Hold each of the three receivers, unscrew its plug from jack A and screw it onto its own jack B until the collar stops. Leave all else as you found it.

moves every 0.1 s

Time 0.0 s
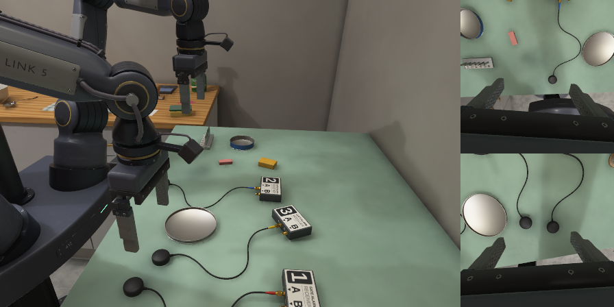C528 R464587353500600500480500402110e395498329 L475563441500600500480500402110e407495479

R499499500 L499499500500500500494
R501497506501497497500 L506505497
R504495516503492493500 L517514491500499500500
R506493524504488490500 L528521486
R506492527504487489500 L535526483500498499500
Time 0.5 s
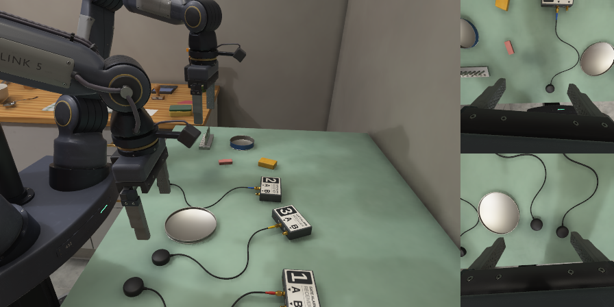C528 R465585359508600504490505401110e393498330 L482568437500600500481500402104e415496475

R506491528505487488500 L538528483500498499500
R505491529505486487500 L539530482500498500500
R505491529505486487500 L539529482
R504490530505486488500 L539529481500498499500
R503490529505487488500 L539529482
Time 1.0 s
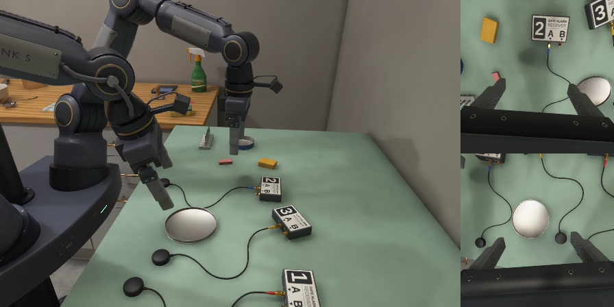C528 R469580376529594519520513403110e388496330 L505586427499600501485500401104e437503463

R502490530505487488500 L539529482499498499500
R502491526505489489500 L535527483499498499500
R501493520504491491500 L531523486
R499496512502495494500 L521515490500499499500
L508506496
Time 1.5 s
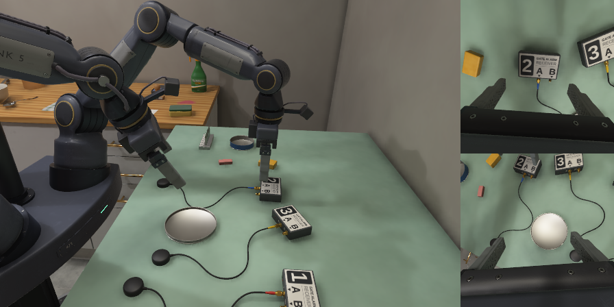C528 R470577386539587530537515408110e386496329 L520597420499600500487500401104e453516453

hold
hold
hold
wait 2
L499498500
hold
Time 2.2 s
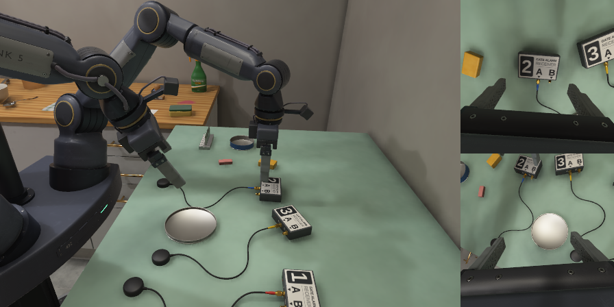C528 R470577386539587530537515408110e385496329 L521597420500600500487500401104e453516453

L499498500
hold
hold
L500511500
L501523500
L502530500
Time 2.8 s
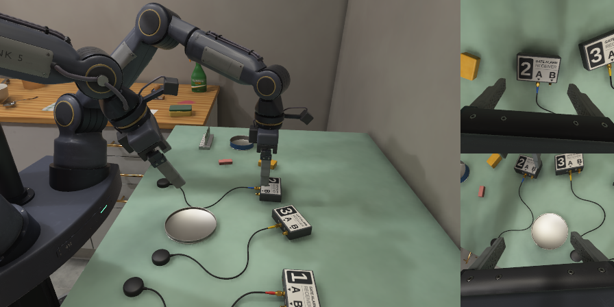C528 R470577386539587530537515408110e385496329 L521602420500600500487500401104e455517452

L502531500
L501526500500499500500
L501518500
L500509500
hold
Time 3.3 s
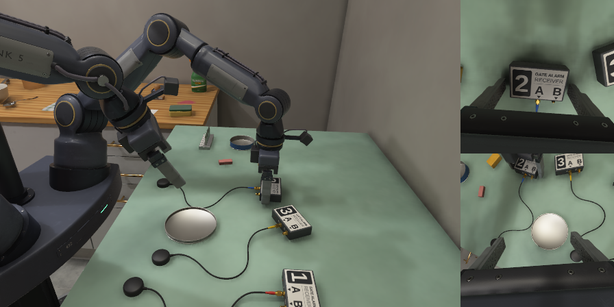C528 R470577386539587530537515408110e385496329 L522614420499600500488500401104e459522451

hold
hold
R499499500500500500460 L499499500500500500468
R499499500500500500460
R499499501500500500460
R499500501500500500460
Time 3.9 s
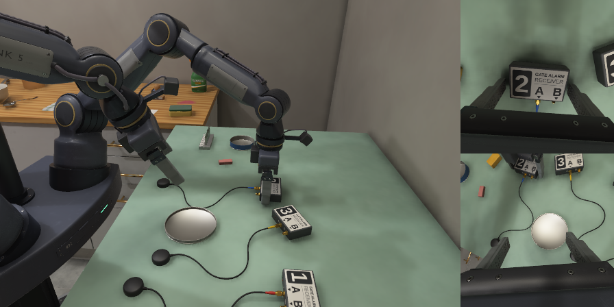C528 R470577386539587530537515408087e385496329 L522614420500600500488500401100e459522451

R499500500500500500460
R499499500500500500463
R499499500
hold
hold
hold
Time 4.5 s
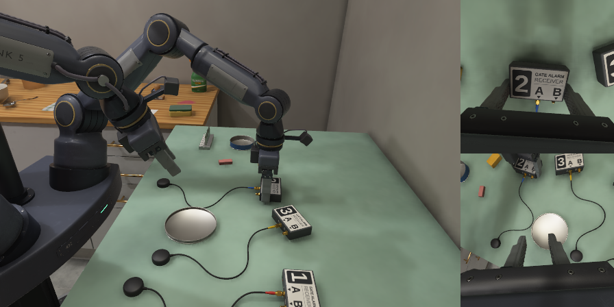C528 R470577386539587530537515408036e386496329 L522614420500600500488500401084e459522451

L497494501
L495483503
L490471505500498500500
L483463508499495502500
L478467511498491505500
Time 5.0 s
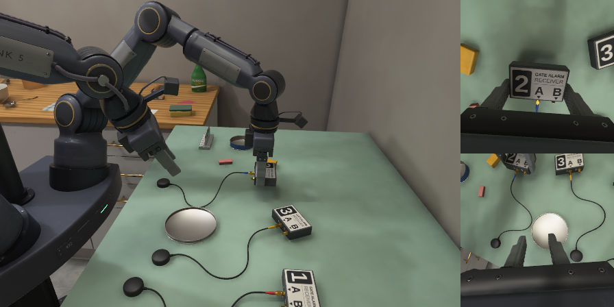C528 R470577386539587530537515408036e385496329 L517602422498600499493499400084e453516454

L476478512497487507500
L476489512497484508500
L476493511497484508500
L476495511497484508500
L477495510497484508500
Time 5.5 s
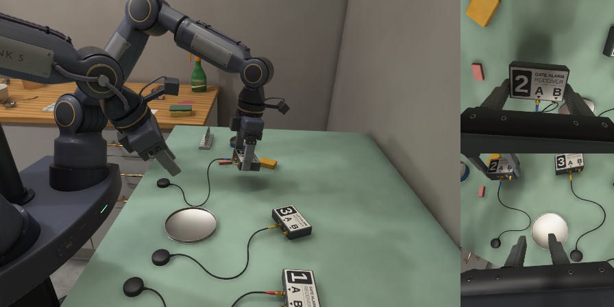C528 R470577386539587530537515408036e386496329 L505597428485598491522494403084e446510460

R500499507501497497500 L477495510496484509500
R502498518502493492500 L477495511496483509500
R502497527503489488500 L477495511497484508500
R502496532504488487500 L477494510497484508500
R500495532504487486500 L478494509497484508500
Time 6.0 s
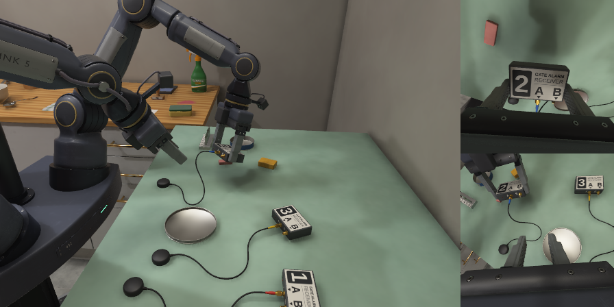C528 R471576398548578541554512416036e387496330 L493594434475594478552494415084e440506467

R499495533505487486500 L478495510497484508500
R497495534506487486500 L477495510496484508500
R496495534506487487500 L478494510496484508500
R495495533506487487500 L479494509497485508500
R494496533507487487500 L479495509497485508500
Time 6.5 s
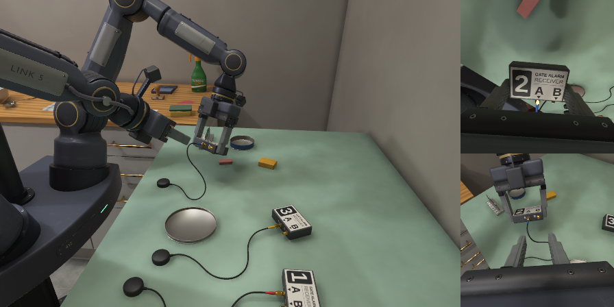C528 R469573417552559561574503433036e393497330 L481592439470588464575498434084e432502473

R497504534507489489500 L484496507498488506500
R506518534505493493500
R512527531503496496500 L498499501
R514527524
R509517513
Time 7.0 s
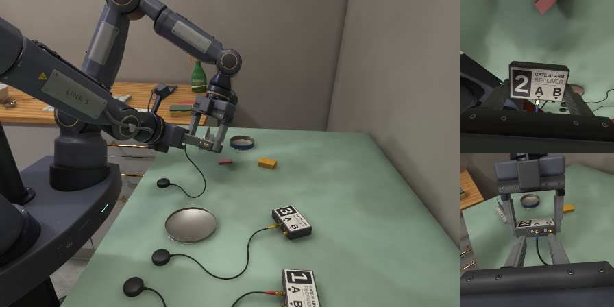C528 R474584432551550570581500441036e410501342 L479592440470587460580500440084e429501475

hold
R499501500
R499499499
hold
R501500501500500499480
R503502505500501499500
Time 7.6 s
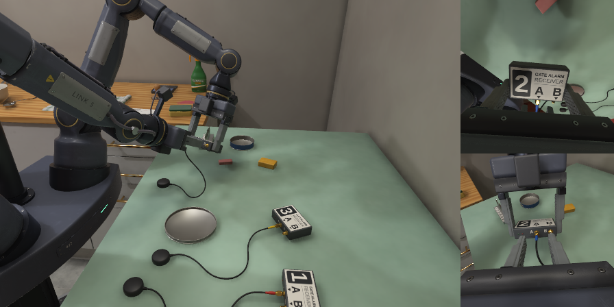C528 R475585433552550569580500440036e412501345 L479591440470587460580500440084e429501475

R504503508503503503500
R504503507507506508500
R503503504512512516500
R501501502519519525500
R499501502524522531500
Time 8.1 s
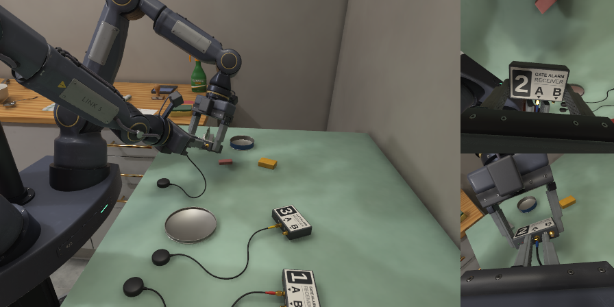C528 R477586436552550569565529430016e416503347 L479591440470587460580500440084e429501475

R500501501525523532500
R500500500525524532500
R499499500526524533500
R499499500525523532500
R499499500525523532500
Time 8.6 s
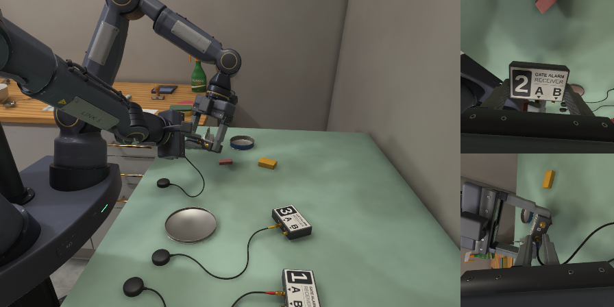C528 R477587437552550569505579439016e421508341 L479591440470587460580500440084e429501475

R499499500520518525500
R499500499509509512500
hold
hold
hold
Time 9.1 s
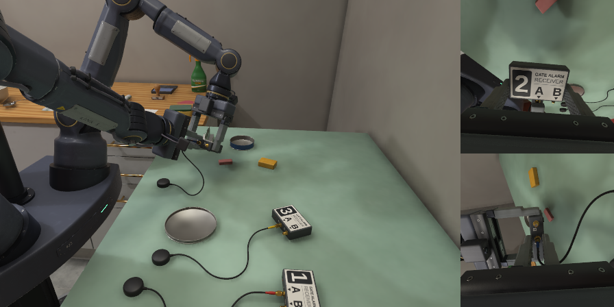C528 R477587437552550569470586460016e423509339 L479591440470587460580500440084e429501475

hold
hold
R498499499
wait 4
R498499500501500500484
hold
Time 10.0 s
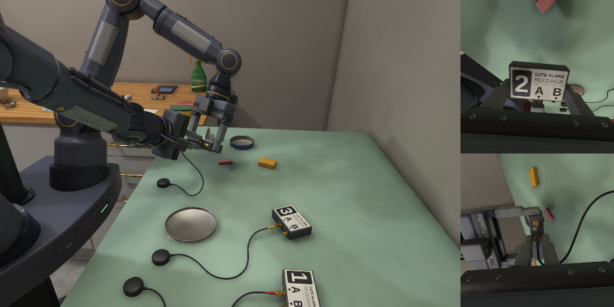C528 R477587437552550569470587460016e423509339 L479591440470587460580500440084e429501475

hold
hold
hold
hold
hold
hold
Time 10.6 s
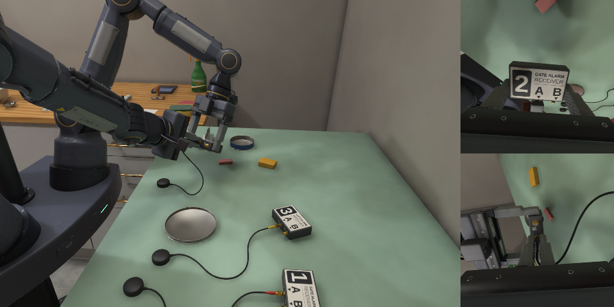C528 R477587437552550569470587460007e423510338 L479591440470587460580500440084e429501475

R499499499488489485500
R499499499477478470500
R499499499472474463500
R499499499472474463500
R499499499472474463500
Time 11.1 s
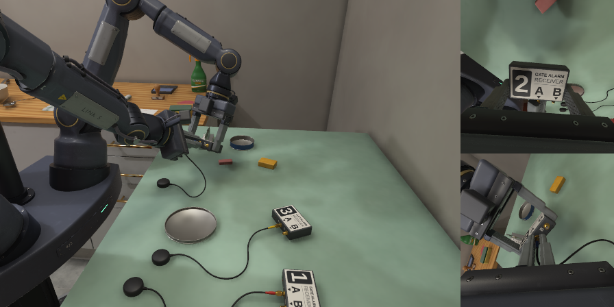C528 R477587436552550569536561429007e419506343 L479591440470587460580500440084e429501475

R499499499472474464500
R499498499472474463500
R499498499473475465500
R499498499472474464500 L499500500500500500500
R499498499473474464500
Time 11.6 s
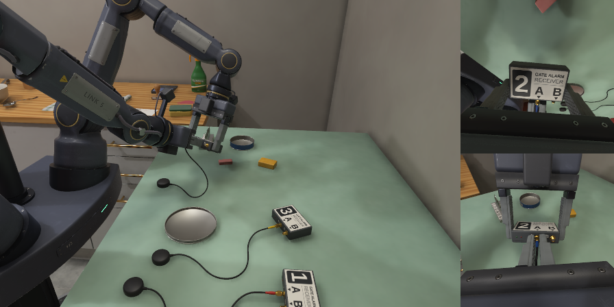C528 R477587436552550569585481450007e415502350 L479591440470586460580500440084e429501475

R499498499473474464500
R498498498473474464500
R498498499472474463500
R498498499473474463500 L499500500
R498498499473474464500
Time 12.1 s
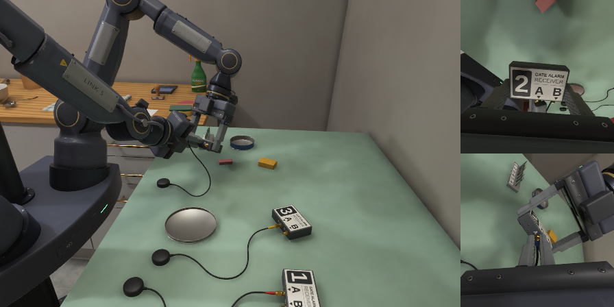C528 R477587436552550570557419515007e409499359 L479591440470586460580500440084e429501475

R498498498473475464500
R498498498472474463500
R498498499472474464500e487497523
R499498499472474464500
R498498499473474464500
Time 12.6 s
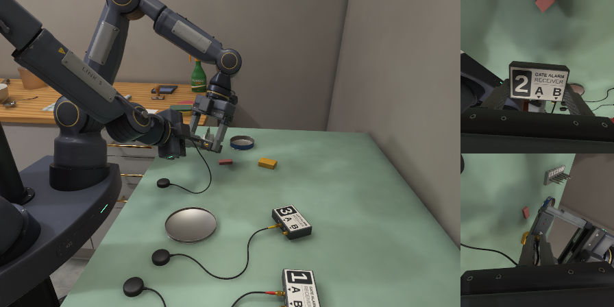C528 R477587436552550569487425564007e403497371 L478591440469586460580500440084e429501475

R498499499473474464500
R498499499473474463500
R498498499473474464500
R498498499474476467500
R499498498484485478500
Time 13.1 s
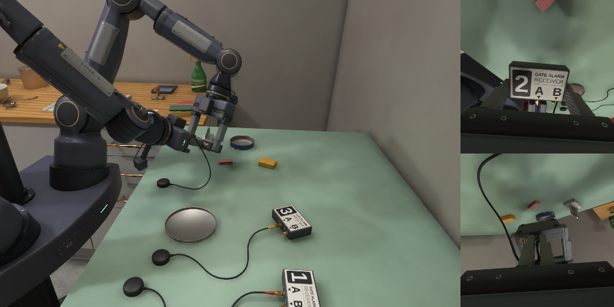C528 R477586436552550569421496562007e397498382 L478591440469586460580500440084e429501475

R499499498494494491500
hold
hold
R498498499501500501510
R498498499501500501507
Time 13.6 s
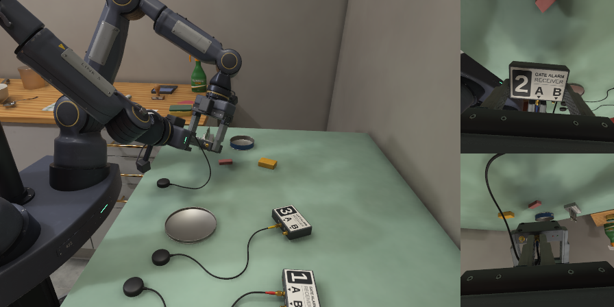C528 R477587436551550570420500559007e396498383 L479591440470586460580500440084e430501475

hold
R498498498500501500500
R498499498
hold
R499500499502502502500
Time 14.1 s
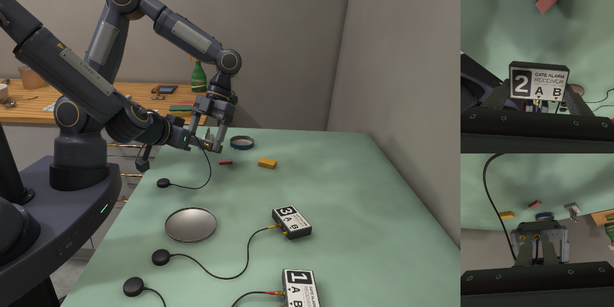C528 R477586436552550569420500560014e396498383 L479592440470587460580500440084e430501475

R499500499512511515500
R499500499523521529500
R500500499528526536500e511498480
R499500499528527537500
R498499500529527538500
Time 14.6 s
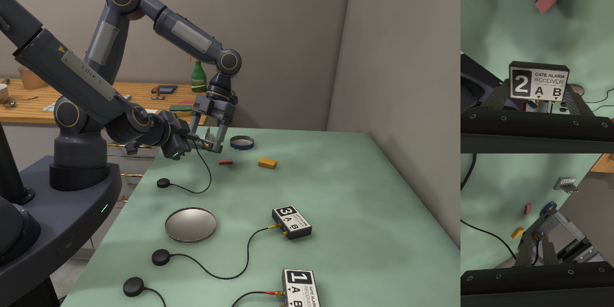C528 R477587436552550569468436570014e400497375 L479592440470587460580500440084e429501475

R498499499529527537500
R499500499528526536500
R499500499529527537500
R499499499529527537500
R498499500529527537500
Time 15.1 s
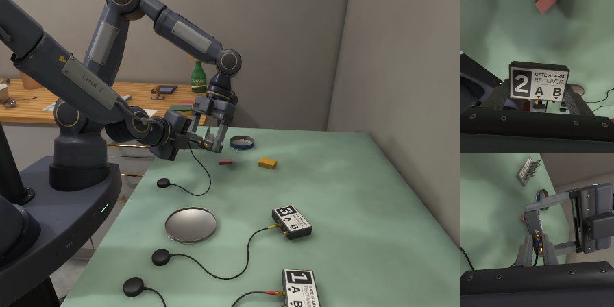C528 R477587436552549569550416522014e407498363 L479592440470587460580500440084e429501475

R498500500528527537500
R499500500528526537500
R499499499529526537500
R499499499529526537500
R498499500528527537500
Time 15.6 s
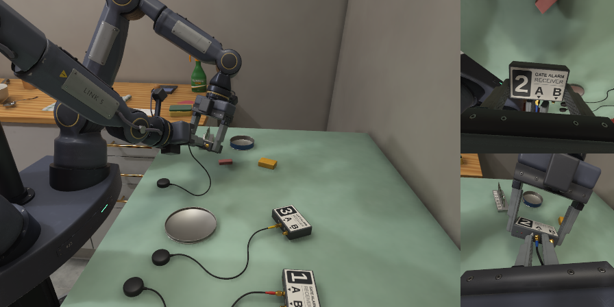C528 R477587436552550569585474454014e413501353 L479592440470587460580500440084e429501475

R499499500528527536500
R499500500529527537500
R499500499529527537500
R499499500529526537500
R498499500529526537500
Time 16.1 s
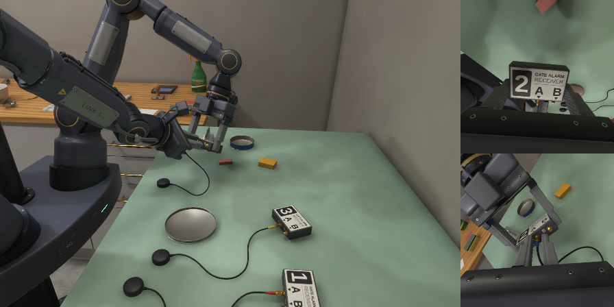C528 R477587436552550569541556428014e418505345 L479592440470587460580500440084e429501475

R499499499528526536500
R499500500529527537500
R499500500529527537500
R499499499529527537500
R498499499528527537500
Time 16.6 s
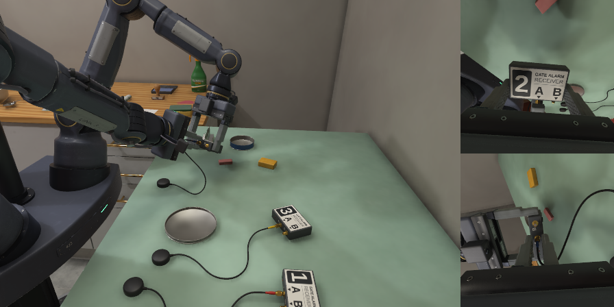C528 R477587436552550569459586469014e423510338 L479592440470587460580500440084e429501475

R498499500527525534500
R499499500517516521500
R499500499506506508500
R499499500
R499499500500499499500
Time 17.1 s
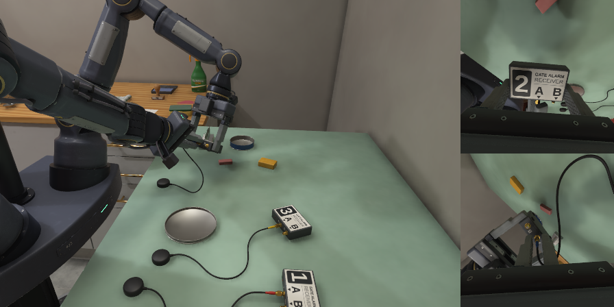C528 R477587436552550569433574496014e425513335 L479592440470587460580500440084e429501475

hold
hold
hold
R498499500500500500485
hold
hold
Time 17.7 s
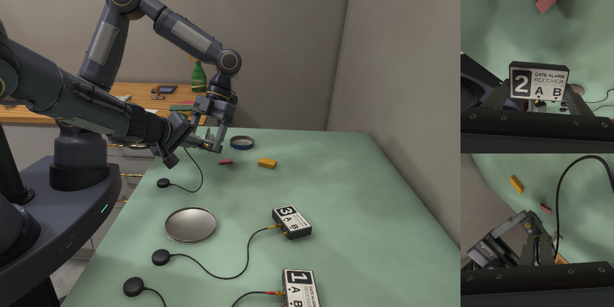C528 R477587436552550569434575496007e425513334 L479592440470587460580500440084e429501475

hold
hold
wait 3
R499499499488489484500
R499499499476478469500
R499499499472473463500
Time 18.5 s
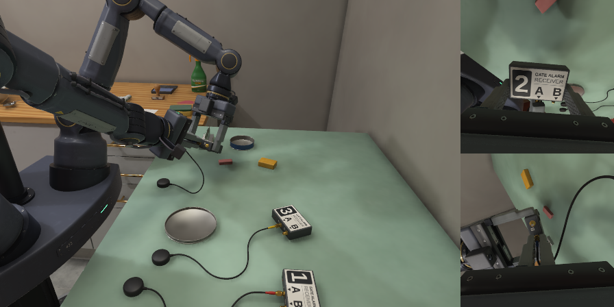C528 R477587436552550569455585473007e424511337 L479592440470587460580500440084e429501475

R499499499472473463500
R499499499471473462500
R498499499472474463500
R498499499472474463500
R499499499471474463500
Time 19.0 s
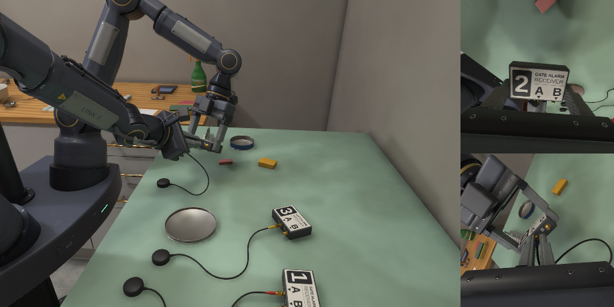C528 R477587436552549569545553428007e419506343 L479592440470587460580500440084e429501475

R499499499471474463500
R499499499472474463500
R499499498471473463500
R499499498472474464500e488491517
R499499499472474463500
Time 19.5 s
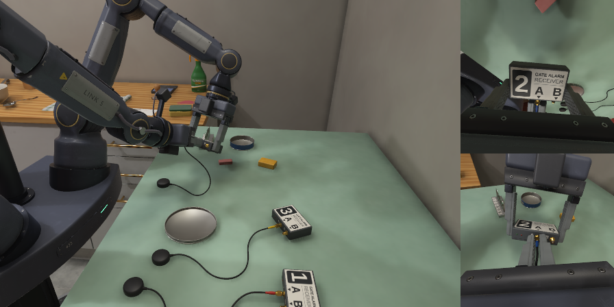C528 R477587436552549570585471457007e414501351 L479592440470587460580500440084e429501475

R498499499472474463500
R498498498471474463500
R499498498471473463500
R499499499471473462500
R499499499472474463500
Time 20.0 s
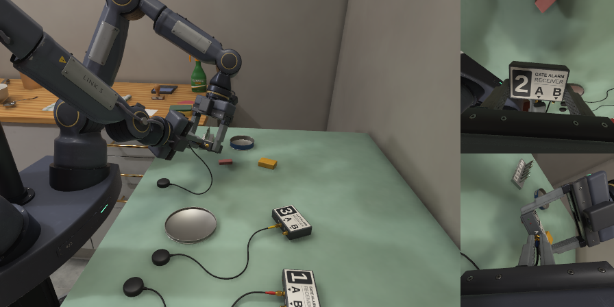C528 R477587436552550570554418519007e408498361 L479591440470587460580500440084e429501475

R498499499472473463500
R498498498472474464500 L499499500
R498499498471473462500
R498499499472473462500
R499499499472473462500
